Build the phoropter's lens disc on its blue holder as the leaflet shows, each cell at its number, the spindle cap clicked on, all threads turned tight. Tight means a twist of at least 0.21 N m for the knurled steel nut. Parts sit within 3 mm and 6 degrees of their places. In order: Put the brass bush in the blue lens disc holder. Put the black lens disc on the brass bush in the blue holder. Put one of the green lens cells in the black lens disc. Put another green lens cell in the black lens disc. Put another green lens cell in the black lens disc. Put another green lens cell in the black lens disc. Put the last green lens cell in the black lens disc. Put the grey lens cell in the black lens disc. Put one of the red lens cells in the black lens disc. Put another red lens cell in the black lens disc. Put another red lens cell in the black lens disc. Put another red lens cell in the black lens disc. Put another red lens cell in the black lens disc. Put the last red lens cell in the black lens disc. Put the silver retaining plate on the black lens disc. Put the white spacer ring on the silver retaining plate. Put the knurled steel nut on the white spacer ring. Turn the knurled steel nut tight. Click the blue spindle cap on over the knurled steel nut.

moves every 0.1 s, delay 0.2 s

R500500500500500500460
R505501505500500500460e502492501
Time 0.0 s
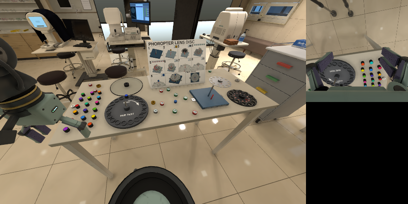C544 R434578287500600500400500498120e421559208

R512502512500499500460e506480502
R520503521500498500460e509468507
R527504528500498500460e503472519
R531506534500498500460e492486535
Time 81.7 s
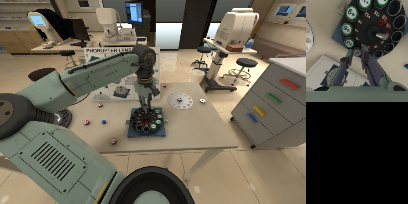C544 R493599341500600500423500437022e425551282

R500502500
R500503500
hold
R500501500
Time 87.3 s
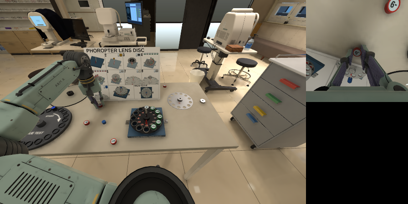C544 R424607353500600500408500460022e415562264

hold
R501490498500502500500
R503480496500504500500e503488498
R514476490500506500500
R527479484500507500500
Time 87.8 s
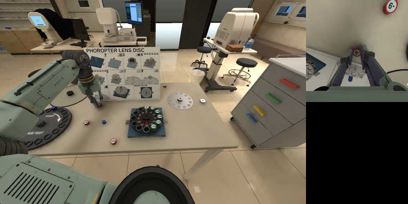C544 R424604352500600500407500462022e415561264

R538482481499508500500
R543486482499509499500e502490493
R546490484499509499500e503490497
R546491484499509499500e503492500
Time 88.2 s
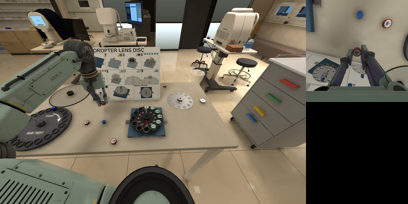C544 R437596346499600500404499472022e416556261

R548492485500510499500e503494504
R549494486500509499500e503494507
R549497486499509499500e504493510
R548499486499509500500e505494512
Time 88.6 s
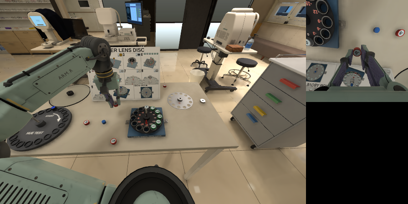C544 R456592339499600500401500486022e417552260

R541503488500508500500e504497512
R533507491500507499500e503499511
R521509494500505499500
R509510498500503499500
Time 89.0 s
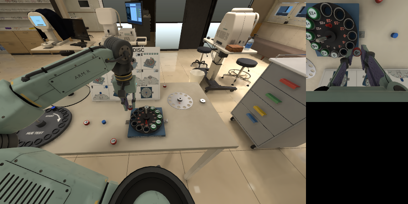C544 R475592333499600500400499498022e419550264

R503509500500502499500
R501507500
R500504500
R499502500
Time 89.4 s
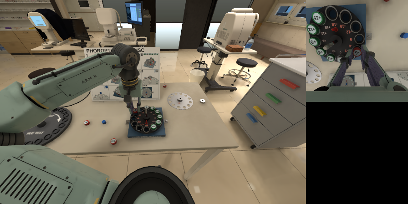C544 R479596332500600500400500503022e419551267

hold
hold
hold
R501502500
R501504500
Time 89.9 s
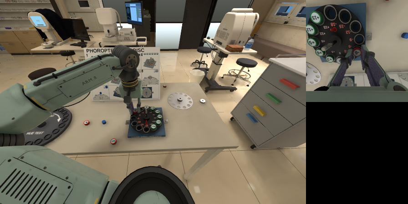C544 R479597332500600500400500503022e419552267

R500504500
R500503500
R500503500
hold
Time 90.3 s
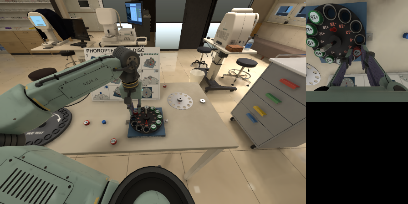C544 R479599332500600500400500503022e419552267

hold
hold
R500500499500500500513
hold
R500500500
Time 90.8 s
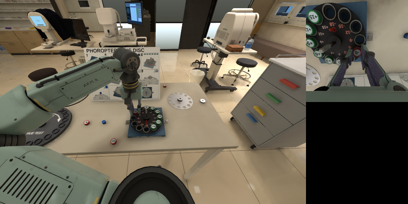C544 R479599332500600500400500503022e418553267

hold
hold
hold
hold
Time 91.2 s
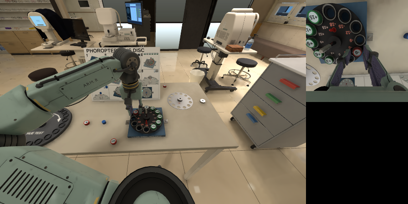C544 R479599332500600500400500503035e418553267

hold
R497491500
R493482499
R479481496e498496484
R464487493e494502475
R454492492e492509472
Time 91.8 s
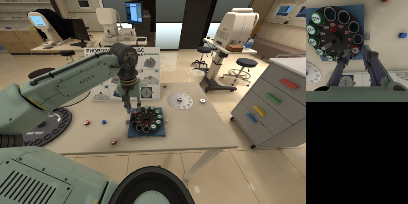C544 R477594332500600500400500503035e418552266

R452497492e492512472
R450500492e496503468
R451502492e500495468
R450503491e499501472
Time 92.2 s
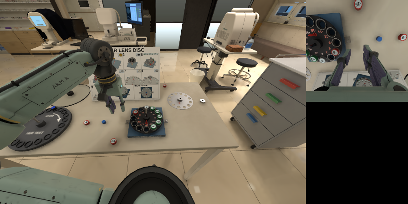C544 R458591329501600500400501503035e415555254

R450505491e497509476
R450508492e500502478
R453510492e503495479
R459511493e502499484
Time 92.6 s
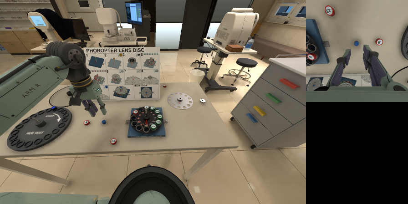C544 R436593325501600500400501503035e414556242

R467512494
R479512497
R489511498
R496509500
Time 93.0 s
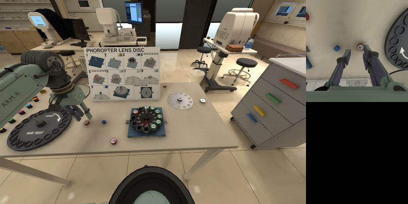C544 R420598322501600500400501503035e415556235

R499506500
R500504500
hold
hold
